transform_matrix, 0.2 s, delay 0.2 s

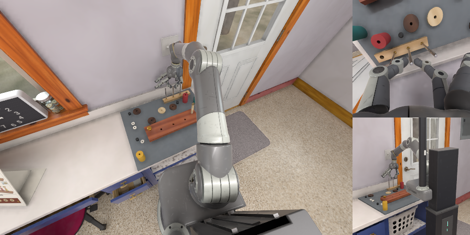R 780 -39 932, 2 11 -99, 17 98 11, 13, tips 0 -19 176, 30 125 157, 0 17 178, -30 125 157. Base. Head -15 56. Camera 9 138 1662, 55 -14 -82, -25 -97 0
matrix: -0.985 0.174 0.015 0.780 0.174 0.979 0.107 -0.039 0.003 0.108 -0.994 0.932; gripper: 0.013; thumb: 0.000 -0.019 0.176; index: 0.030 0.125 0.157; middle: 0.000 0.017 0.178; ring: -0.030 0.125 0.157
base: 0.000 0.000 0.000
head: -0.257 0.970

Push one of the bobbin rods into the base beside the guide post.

matrix: -0.985 0.174 0.016 0.780 0.174 0.979 0.107 -0.039 0.003 0.108 -0.994 0.932; gripper: 0.000; thumb: 0.000 -0.012 0.176; index: 0.030 0.126 0.156; middle: 0.000 0.008 0.178
head: -0.255 0.970
